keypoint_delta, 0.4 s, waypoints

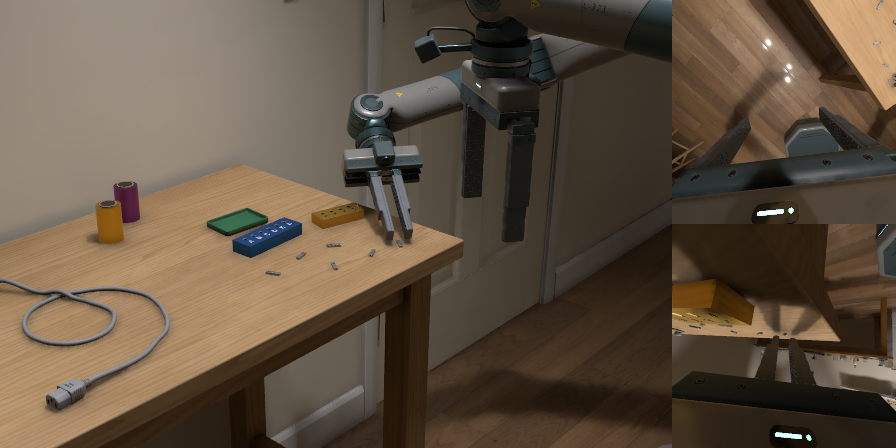R 98 638 1460, 16 45 -88, 98 0 18, 19. L 184 450 1094, 0 100 0, -21 0 98, 128. Camera 660, 0 40 92, 100 0 0

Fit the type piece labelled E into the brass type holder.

R501508496495500499504500501 L500500500500500500500500500
